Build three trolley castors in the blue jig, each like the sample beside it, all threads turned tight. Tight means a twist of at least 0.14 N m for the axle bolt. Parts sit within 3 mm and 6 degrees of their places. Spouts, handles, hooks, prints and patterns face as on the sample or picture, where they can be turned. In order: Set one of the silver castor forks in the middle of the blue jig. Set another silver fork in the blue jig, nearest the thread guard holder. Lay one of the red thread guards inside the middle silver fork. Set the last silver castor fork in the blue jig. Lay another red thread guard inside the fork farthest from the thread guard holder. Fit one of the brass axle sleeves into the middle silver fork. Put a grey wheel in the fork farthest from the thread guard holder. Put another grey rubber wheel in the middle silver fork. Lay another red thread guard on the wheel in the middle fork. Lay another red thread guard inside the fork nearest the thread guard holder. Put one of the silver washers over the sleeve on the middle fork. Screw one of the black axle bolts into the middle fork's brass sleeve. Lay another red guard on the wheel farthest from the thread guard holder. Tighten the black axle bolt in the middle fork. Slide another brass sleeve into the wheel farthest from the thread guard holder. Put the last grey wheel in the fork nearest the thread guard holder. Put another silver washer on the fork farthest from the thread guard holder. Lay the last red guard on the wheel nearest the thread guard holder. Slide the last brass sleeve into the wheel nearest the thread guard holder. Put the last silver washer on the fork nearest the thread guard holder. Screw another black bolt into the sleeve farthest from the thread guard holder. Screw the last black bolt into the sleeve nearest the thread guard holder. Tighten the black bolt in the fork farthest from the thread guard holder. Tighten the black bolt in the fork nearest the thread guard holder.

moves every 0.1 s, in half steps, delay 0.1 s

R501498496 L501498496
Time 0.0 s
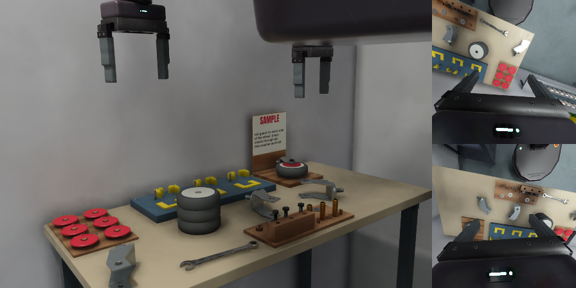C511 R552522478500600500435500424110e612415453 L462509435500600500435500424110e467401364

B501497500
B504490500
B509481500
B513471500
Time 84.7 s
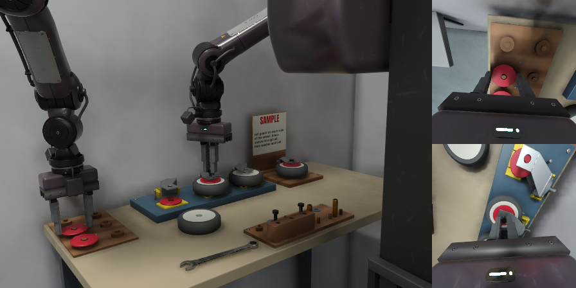C511 R493574507500600500414500551011e558464502 L419589456500600500582500557055e429469401

R506506498500532500500
R504502501500564500500
R504502501500592500500
R504502501500608500500
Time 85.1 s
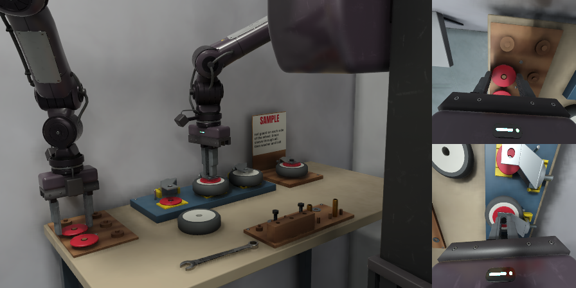C511 R493575507500600500436500577011e559470503 L419589456500600500582500557055e429469401

R504502501500616500500e503528497
R504502501500618500500
R504502501500616500500
R504502501500616500500
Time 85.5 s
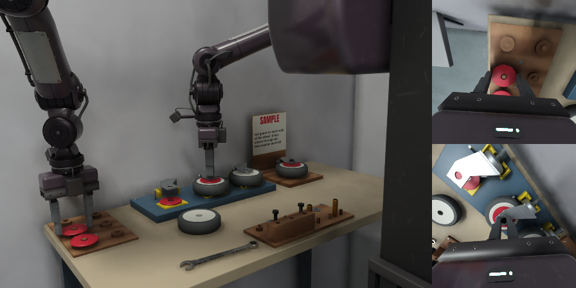C511 R493575507500600500517500598011e561475503 L419589456500600500582500557055e429469401

R504502501500618500500
R504502501500618500500
R504502501500616500500
R504502501500616500500
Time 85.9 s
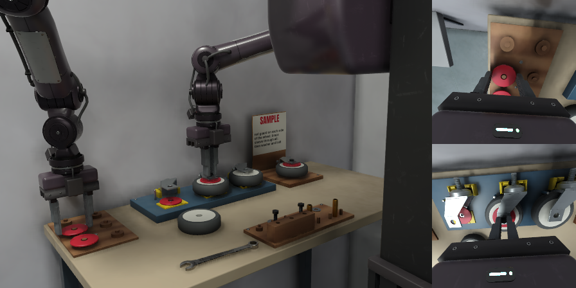C511 R493575507500600500581500558011e563482503 L419589456500600500582500557055e429469401

R504502501500618500500e500514492
R506500500500618500500e497500497
R504500501500616500500e494500495
R504500501500616500500e494502495
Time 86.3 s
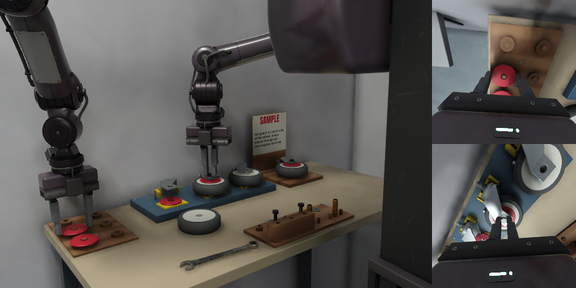C511 R493575507500600500593500463011e563485502 L419589456500600500582500557055e429469401

R504500501500618500500e494500495
R504500501500618500500e494498495
R504500501502616499500e494500494
R504500501502616499500e494500494
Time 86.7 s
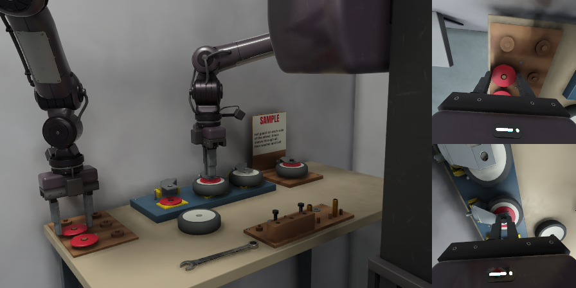C511 R493575507500600500530500405011e564485502 L419589456500600500582500557055e429469401

R504500501500618500500e494500495 L504498499
R504500501500616500500e494502495
R504500501502616499500e496498495
R504500501502614499500
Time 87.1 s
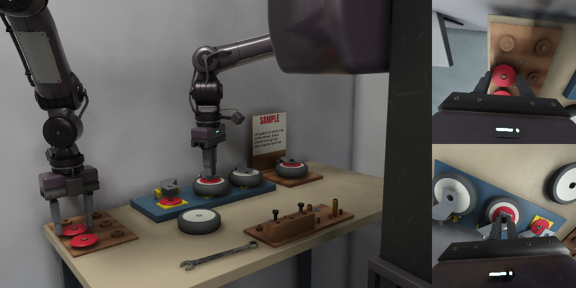C511 R493575507500600500445500416011e564485502 L419589456500600500582500557055e429469401

R504500501500600500500
R506500500500580500510
R506500500500546500508
hold
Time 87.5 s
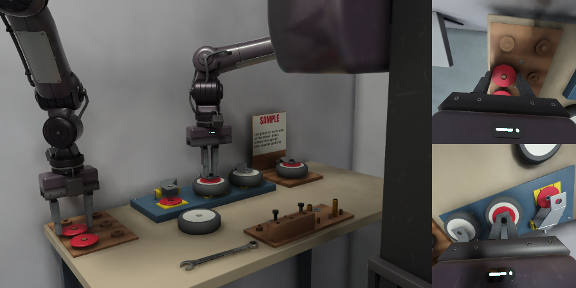C511 R493575507500600500405500470011e564488501 L419589456500600500582500557055e429469401

hold
hold
hold
hold
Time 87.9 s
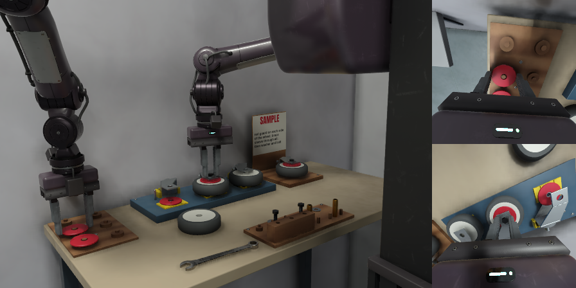C511 R493575507500600500404500472019e565489501 L419589456500600500582500557055e429469401

hold
hold
hold
R501496497
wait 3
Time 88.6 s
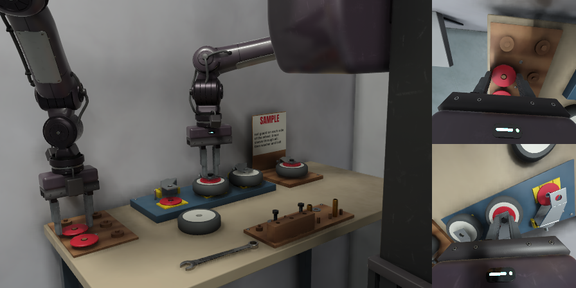C511 R493575507500600500404500472019e564488501 L419589456500600500582500557055e429469401

R504498499500476500500e491486499
R504496499500448500500
R501496497501420502500
R503498497500398500500
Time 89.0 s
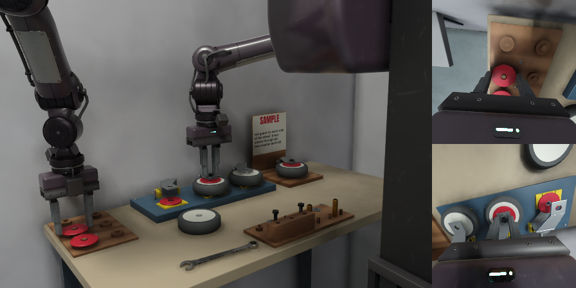C511 R493575507500600500415500447019e564486502 L419589456500600500582500557055e429469401

R504498499502388499500
R502498499500386500500
R502498499500388500500e485470498
R504498499500388500500
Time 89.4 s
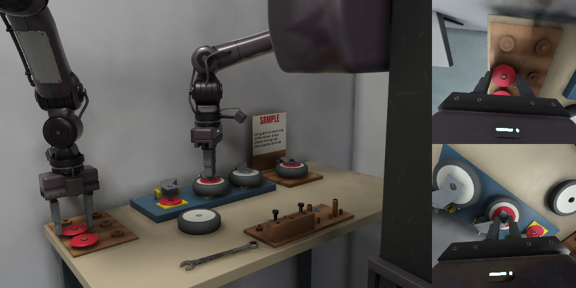C511 R493575507500600500484500401019e563482502 L419589456500600500582500557055e429469401

R504498499500386500500
R503498497500386500500
R503498497500386500500
R504498499500386500500
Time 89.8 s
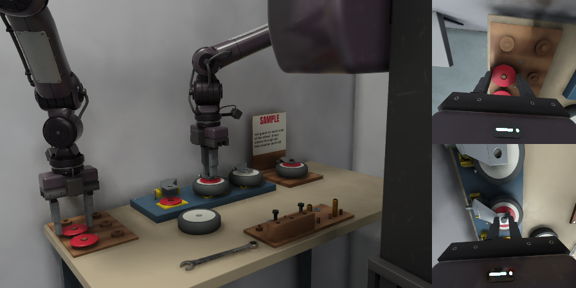C511 R493575507500600500557500418019e561476503 L419589456500600500582500557055e429469401

R504498499500388500500e481468491
R504498499500388500500
R504498499500386500500e491484492
R504498499498386501500e492500496
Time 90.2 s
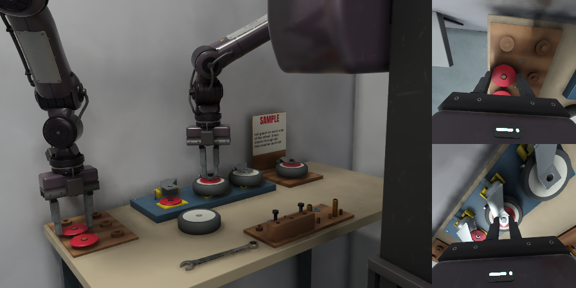C511 R493575507501600500600499491019e558468502 L419589456500600500582500557055e429469401

R502498499498388501500e496504495
R502498499501388502500e497504497
R504498499501386502500e497506499
R504498499500386500500e496504495
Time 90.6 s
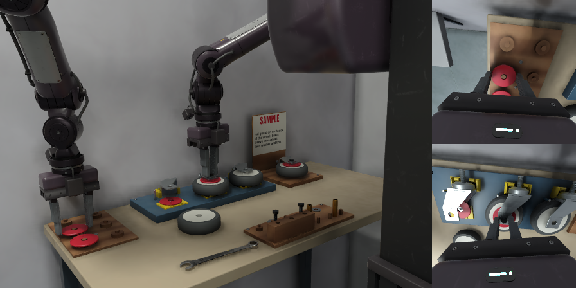C511 R493575507500600500563500578019e558468502 L419589456500600500582500557055e429469401

R504498499500386500500e496504495
R504498499500386500500e496502495
R504498499500386500500e494498494
R503498497500392500500e494500494
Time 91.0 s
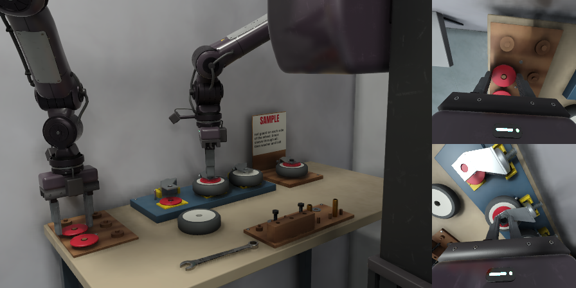C511 R493575507500600500481500598019e558468502 L419589456500600500582500557055e429469401

R504498499500416500500e496504495
R504500499500442500481e496506495
R504498499500466500500
R504498499
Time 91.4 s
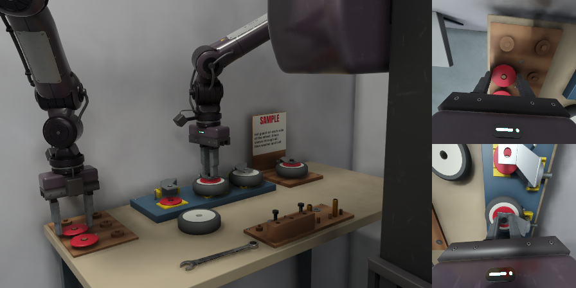C511 R493575507500600500433500574019e558468502 L419589456500600500582500557055e429469401

R502498499500520500500
R502498499501550502500
R504498499501580502500
R504498499500602500500
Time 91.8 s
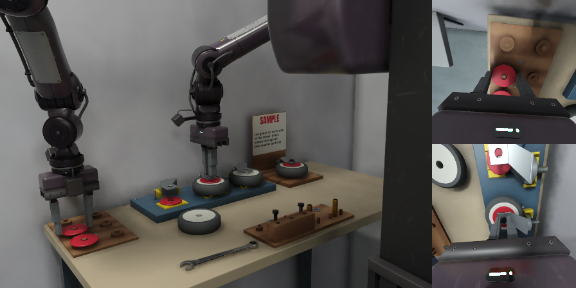C511 R493575507500600500449500586011e558469502 L419589456500600500582500557055e429469401

R504498499500612500500
R504498499501614502500
R504498499501614502500
R504498499502612499500
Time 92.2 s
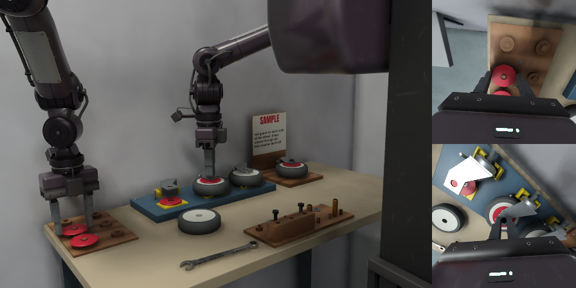C511 R493575507500600500521500598011e561476503 L419589456500600500582500557055e429469401

R502498499502612499500
R504498499500614500500
R504500499500614500500
R504500499502614499500
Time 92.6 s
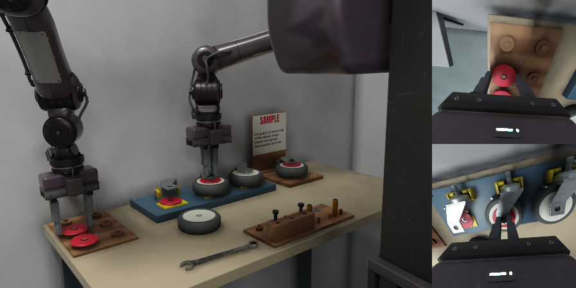C511 R493575507500600499589500547011e563482503 L419589456500600500582500557055e429469401

R504500499500612500500e496508493
R504500499500612500500e496500495
R504498499500614500500e492504494
R504500499500614500500e492500494
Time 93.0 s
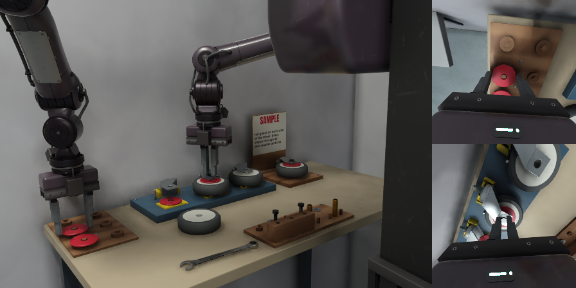C511 R493575507500600500588500452011e564485502 L419589456500600500582500557055e429469401

R504500499500614500500e488494495
R504500499500614500500
R504500499500614500500e492502494
R504500499500612500500
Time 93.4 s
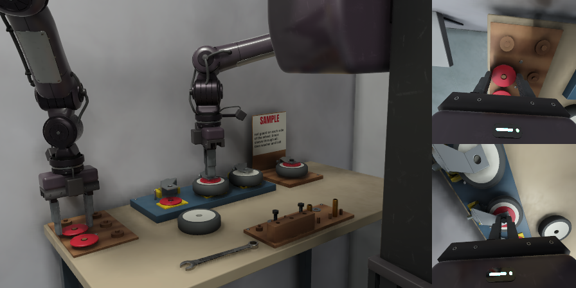C511 R493575507500600500520500402011e564485502 L419589456500600500582500557055e429469401

R504500499500612500500e492502494
R504500499500614500500e492494496
R504500499500614500500
R504500499500610500500
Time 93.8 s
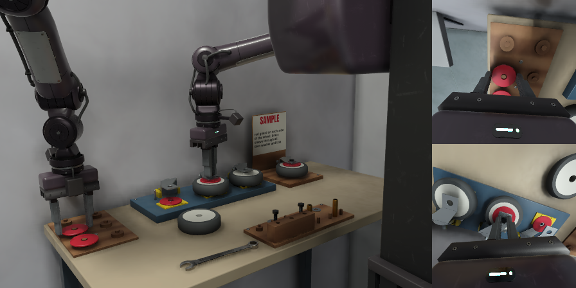C511 R493575507500600500447500415011e563485502 L419589456500600500582500557055e429469401

R504500499500590500500
R504500499500564500510
R504500499500534500508
hold
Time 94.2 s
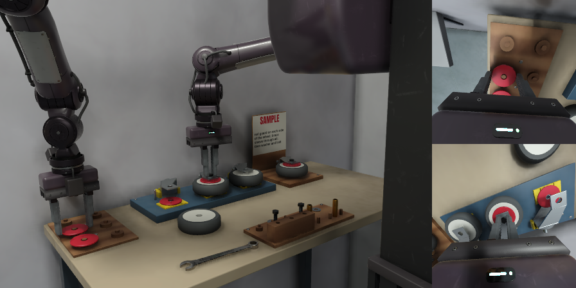C511 R493575507500600500404500471011e564489501 L419589456500600500582500557055e429469401

hold
hold
hold
hold
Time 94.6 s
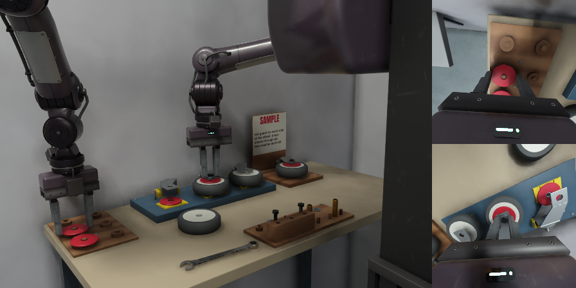C511 R493575507501600500404501473019e564489501 L419589456500600500582500557055e429469401

hold
R504496499501476502500e494488502
R504496499501448502500
R504498499500420500500
R504498499500398500500
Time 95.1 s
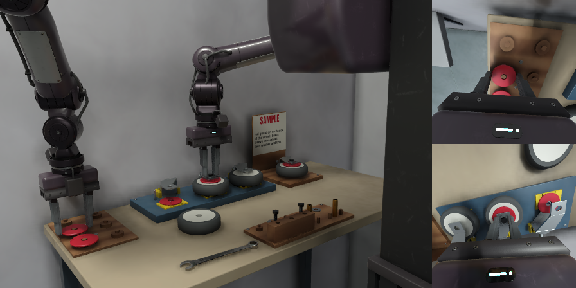C511 R493575507500600500415500447019e564487502 L419589456500600500582500557055e429469401

R502498499500388500500
R502498499500386500500
R504498499500386500500e485470500
R504498499500386500500
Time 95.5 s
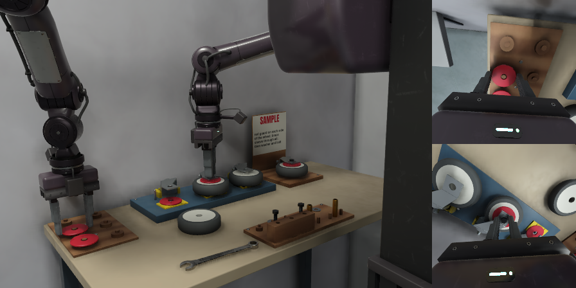C511 R493575507500600500473500404019e563483502 L419589456500600500582500557055e429469401

R504498499500386500500
R504498499500386500500
R504498499500386500500
R501498497500386500500e482468491
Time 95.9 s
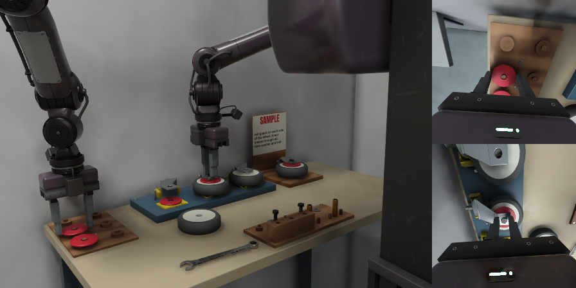C511 R493575507500600500566500425019e561477503 L419589456500600500582500557055e429469401

R501496497501386502500
R504496499501386502500
R504498501500386500500
R504498499500388500500e489494493
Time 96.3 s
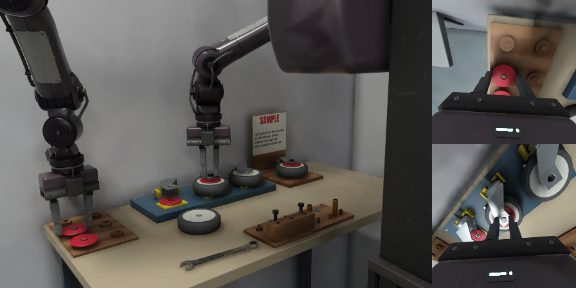C511 R493575507500600500600500503019e559470503 L419589456500600500582500557055e429469401

R503498497500388500500e494506495
R504500501500386500500e496506495
R504498499500386500500e496504495
R504498499500386500500e492500494
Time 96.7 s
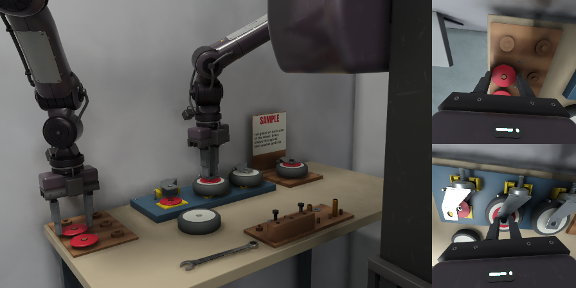C511 R493575507500600500562500579019e558468502 L419589456500600500582500557055e429469401

R504498499500386500500e496502495
R502498499501386502500e497506499
R504498499500386500500e499506496
R504498499500392500500e494504495
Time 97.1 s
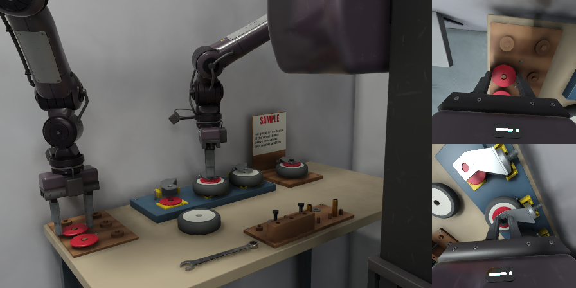C511 R493575507500600500479500598019e558468502 L419589456500600500582500557055e429469401

R503498497500414500500
R503498497500442500481e492502494
R504498499500466500500
R504500499500484500500
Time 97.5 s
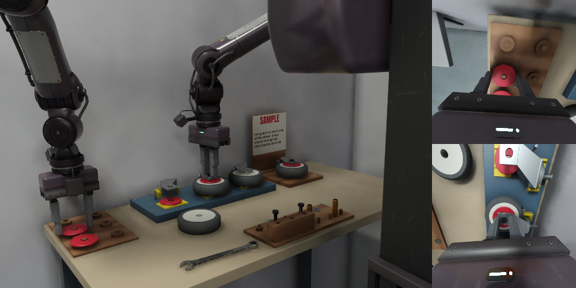C511 R493575507500600500431500573019e558468502 L419589456500600500582500557055e429469401

hold
hold
hold
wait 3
R504498499500524500500
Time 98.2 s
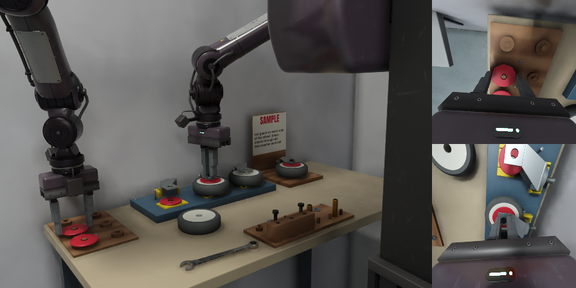C511 R493575507500600500426500568011e558468502 L419589456500600500582500557055e429469401

R504496499500552500500
R504496499501580502500
R504498499501602502500
R504496499500612500500
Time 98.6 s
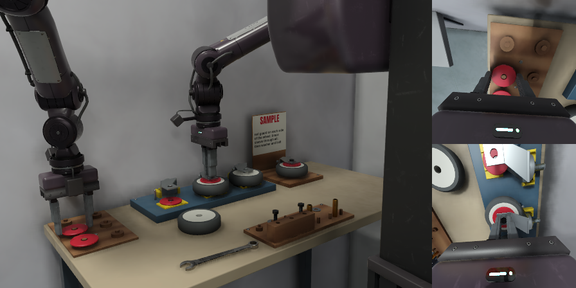C511 R493575507500600500456500590011e559471503 L419589456500600500582500557055e429469401

R504498499500614500500
R504498499501614502500
R504498499501614502500
R504498499500614500500
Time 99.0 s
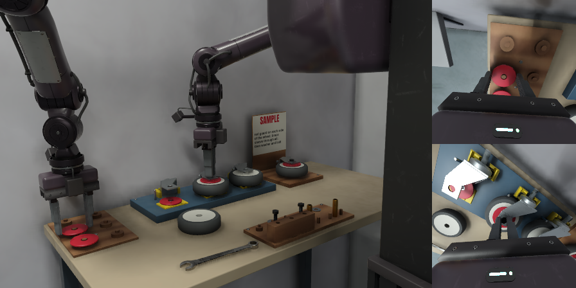C511 R493575507500600500540500592011e562477503 L419589456500600500582500557055e429469401

R503498497500614500500
R503498497500614500500
R503498497500612500500
R504498499502612499500e493510492
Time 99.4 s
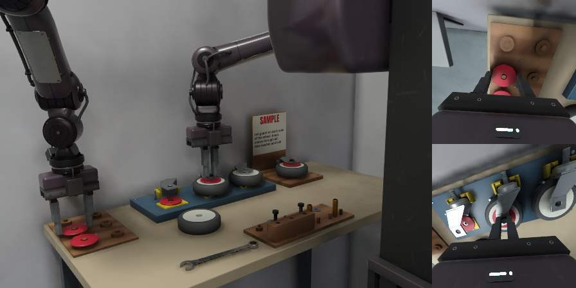C511 R493575507500600500596500527011e563484502 L419589456500600500582500557055e429469401

R504498499500614500500e492498496
R504498499500614500500
R502498499502614499500e494498494
R502498499500614500500e490494495
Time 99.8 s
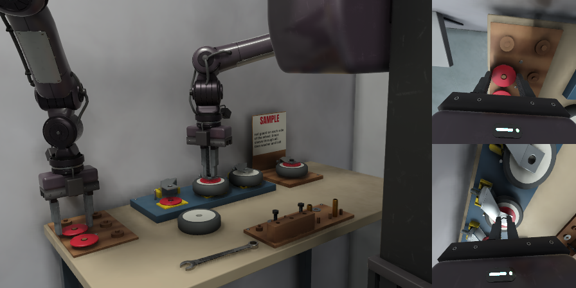C511 R493575507500600500589500454011e564486502 L419589456500600500582500557055e429469401

R502498499500614500500e492500494
R504498499502614499500e494498495
R504498499500614500500
R504498499500616500500e494502494
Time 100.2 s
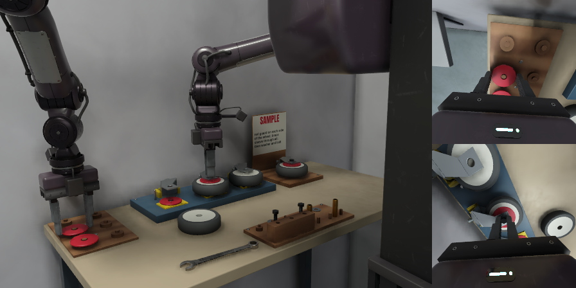C511 R493575507500600500510500401011e563485502 L419589456500600500582500557055e429469401

R504498499500614500500e490498495
R504498499500614500500e492500494
R504500499500610500500
R504500499500590500500
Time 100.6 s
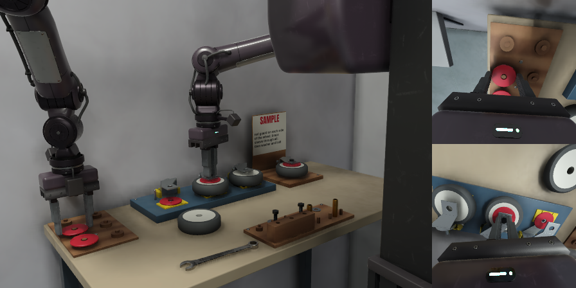C511 R493575507500600500438500421011e564486502 L419589456500600500582500557055e429469401

R504500499500564500510
R504498499500534500508
hold
hold
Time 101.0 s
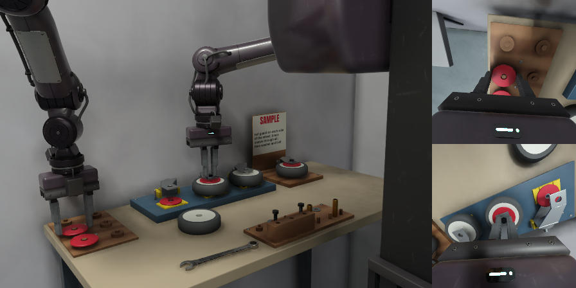C511 R493575507500600500404500472011e564489501 L419589456500600500582500557055e429469401

R504498499500500500500
hold
hold
hold
R504498499500476500500
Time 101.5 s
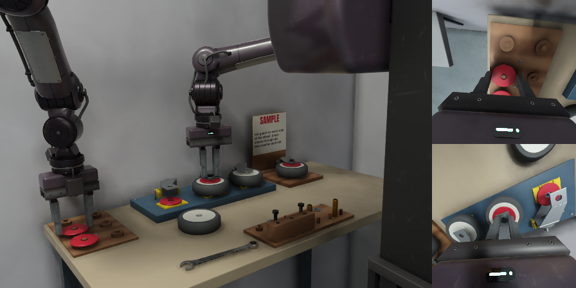C511 R493575507500600500404500473019e564489501 L419589456500600500582500557055e429469401

R504496499500448500500
R504496499500418500500
R504498499500398500500e490474503
R504498499500388500500
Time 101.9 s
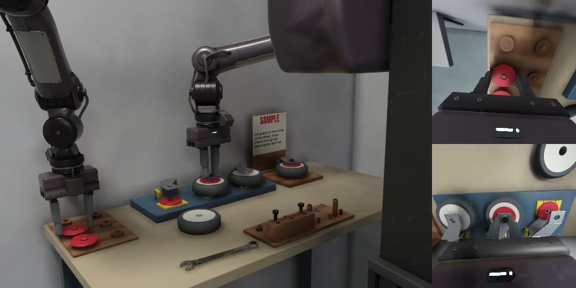C511 R493575507500600500427500431019e564487501 L419589456500600500582500557055e429469401

R502498499500386500500
R504498499500386500500
R504498499500386500500
R504498499500386500500e487470498
